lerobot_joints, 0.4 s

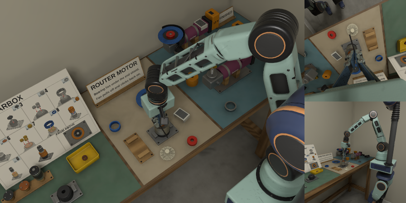R joints 8 20 37 117 -26 42 -127, 447 161 141, 14 -2 -99, 14 99 0, 2. Torso joints 429. Base. Camera -111 485 1118, 53 -30 -80, -59 -80 -10
{"j1.pos": 7.9, "j2.pos": 20.3, "j3.pos": 37.1, "j4.pos": 117.2, "j5.pos": -25.8, "j6.pos": 42.2, "j7.pos": -126.8, "grip.pos": 2, "t1.pos": 429.1, "forward.pos": 0.0, "left.pos": 0.0, "turn_left.pos": 0.0}

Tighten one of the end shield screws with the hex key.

{"j1.pos": 7.2, "j2.pos": 25.9, "j3.pos": 35.6, "j4.pos": 108.0, "j5.pos": -19.2, "j6.pos": 52.2, "j7.pos": -121.8, "grip.pos": 0, "t1.pos": 429.1, "forward.pos": 0.0, "left.pos": -0.1, "turn_left.pos": 0.0}
